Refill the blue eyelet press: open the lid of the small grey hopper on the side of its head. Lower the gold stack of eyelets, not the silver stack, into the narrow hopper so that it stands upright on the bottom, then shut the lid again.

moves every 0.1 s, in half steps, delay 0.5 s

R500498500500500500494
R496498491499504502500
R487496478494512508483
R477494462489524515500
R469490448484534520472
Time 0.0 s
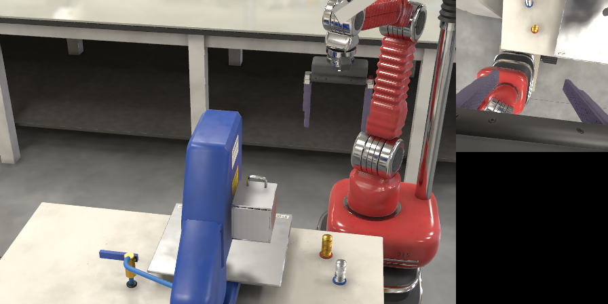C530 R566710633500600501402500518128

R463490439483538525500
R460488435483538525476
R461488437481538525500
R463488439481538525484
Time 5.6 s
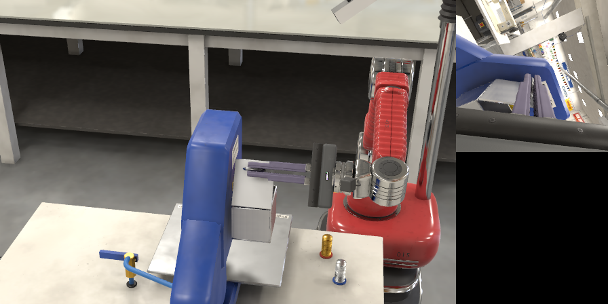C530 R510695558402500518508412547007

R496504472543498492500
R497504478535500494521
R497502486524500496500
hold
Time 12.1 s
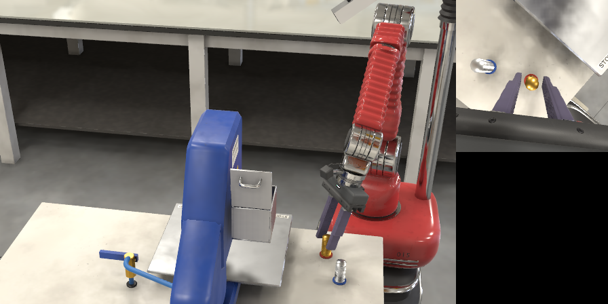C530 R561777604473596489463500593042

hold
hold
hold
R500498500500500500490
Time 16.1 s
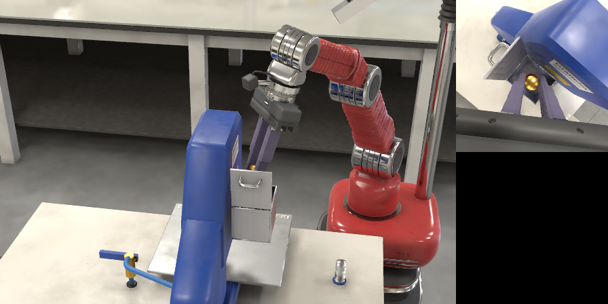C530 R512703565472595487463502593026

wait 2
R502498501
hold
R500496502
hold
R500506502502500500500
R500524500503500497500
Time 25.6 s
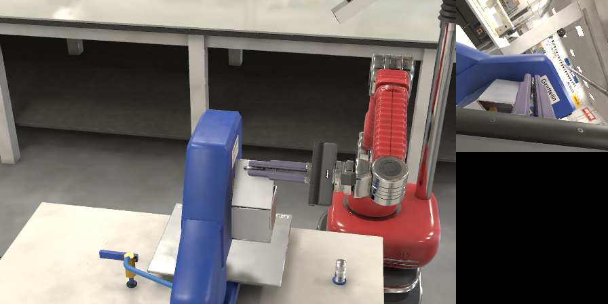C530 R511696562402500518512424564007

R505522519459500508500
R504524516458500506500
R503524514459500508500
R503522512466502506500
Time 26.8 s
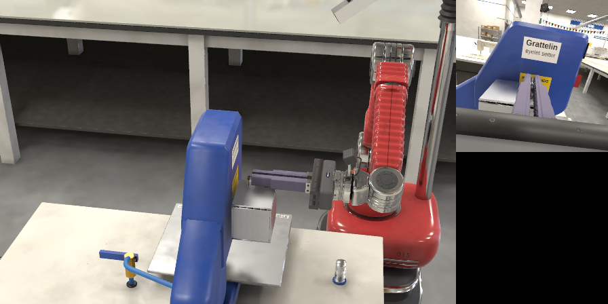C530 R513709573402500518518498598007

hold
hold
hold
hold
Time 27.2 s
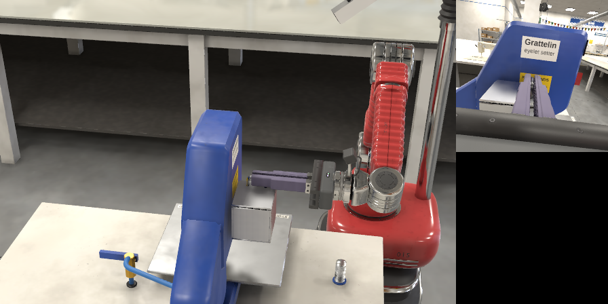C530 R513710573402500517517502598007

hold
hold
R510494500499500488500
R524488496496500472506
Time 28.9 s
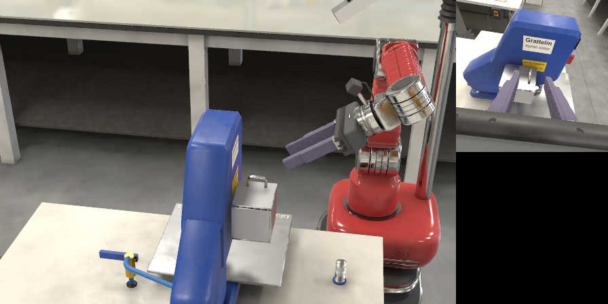C530 R532694571418555515518500598050

hold
hold
hold
hold
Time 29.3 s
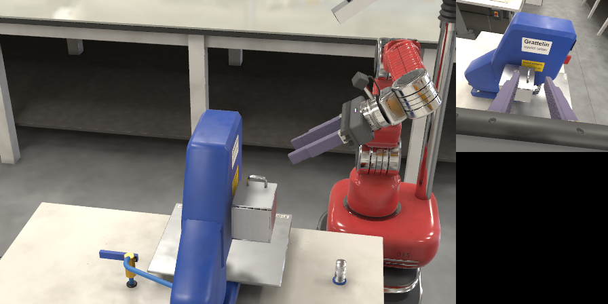C530 R534692571417554515518500598050

hold
hold
hold
hold
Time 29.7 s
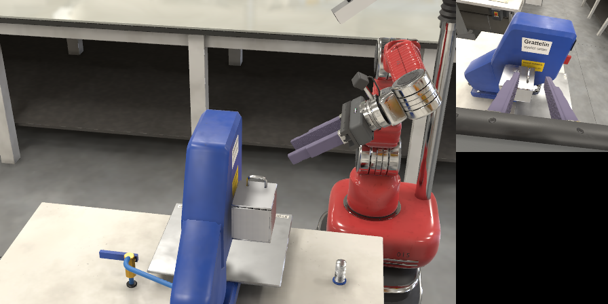C530 R534692571417554515518500598050

hold
hold
hold
hold
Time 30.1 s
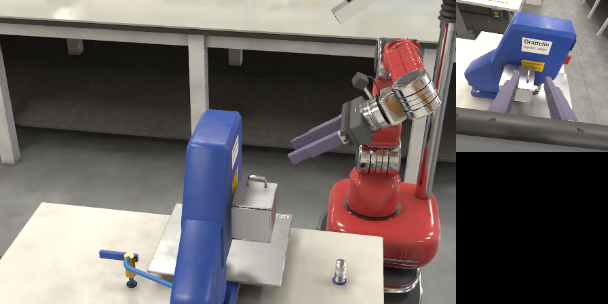C530 R534692571417554515518500598050

done
